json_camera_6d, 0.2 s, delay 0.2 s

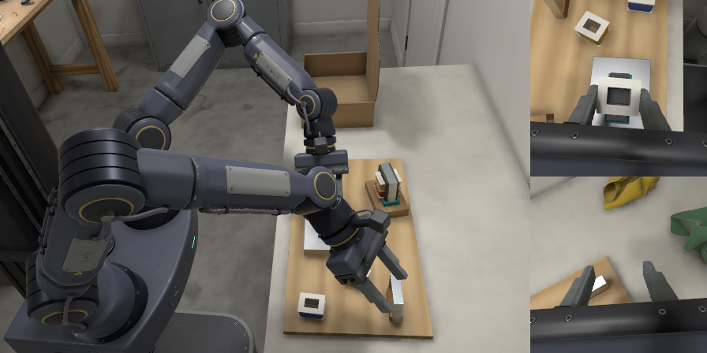R 209 186 778, 63 74 24, -51 63 -59, 60. L 132 67 1024, 10 98 14, -98 7 20, 49. Camera 850, -11 -73 -68
{"right": {"position": [0.209, 0.186, 0.778], "rotation": [0.582, -0.254, -0.773, -0.510, 0.627, -0.590], "gripper": 0.060}, "left": {"position": [0.132, 0.067, 1.024], "rotation": [-0.182, 0.158, -0.970, -0.978, 0.073, 0.195], "gripper": 0.049}}

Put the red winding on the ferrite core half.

{"right": {"position": [0.209, 0.186, 0.778], "rotation": [0.582, -0.254, -0.773, -0.509, 0.627, -0.589], "gripper": 0.060}, "left": {"position": [0.133, 0.068, 1.025], "rotation": [-0.179, 0.161, -0.971, -0.979, 0.071, 0.192], "gripper": 0.036}}
